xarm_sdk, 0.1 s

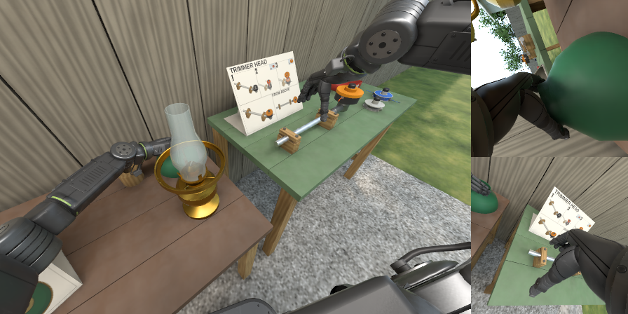R 469 -329 1061, 0 0 -100, 100 0 0, 81, tips 13 -10 103, 18 89 104, 3 90 105, -11 90 102, -24 88 86. L 723 71 821, 87 -23 -44, 25 97 0, 81, tips 13 10 103, 18 -91 102, 3 -93 103, -10 -94 100, -24 -92 83. Base. Camera 132 -24 1286, 68 -20 -70, -28 -96 0
right.set_servo_cartesian([468.9, -329.4, 1060.8, -179.9, -0.1, 90.0])
right.set_gripper_position(850)
right.move_thumb(12.5, -10.4, 103.3)
right.move_index(17.7, 89.0, 104.3)
right.move_middle(3.3, 89.6, 105.3)
right.move_ring(-10.5, 89.9, 102.2)
right.move_little(-23.7, 87.8, 85.8)
left.set_servo_cartesian([722.9, 71.2, 820.5, -179.4, 63.8, 166.0])
left.set_gripper_position(850)
left.move_thumb(12.7, 10.1, 102.5)
left.move_index(17.7, -91.5, 102.4)
left.move_middle(3.4, -92.7, 102.9)
left.move_ring(-10.5, -94.4, 99.9)
left.move_little(-23.7, -92.0, 82.7)
base.move(0.0, 0.0, 0.0)

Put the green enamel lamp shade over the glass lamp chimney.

right.set_servo_cartesian([469.0, -329.3, 1060.8, -179.9, 0.0, 90.0])
left.set_servo_cartesian([722.9, 71.3, 820.5, -179.4, 63.7, 166.0])
left.move_thumb(12.2, 12.4, 102.0)
left.move_index(17.7, -91.0, 102.7)
left.move_middle(3.4, -92.5, 103.8)
left.move_ring(-10.5, -91.8, 100.9)
left.move_little(-23.7, -89.9, 84.3)
base.move(-0.1, 0.0, 0.0)
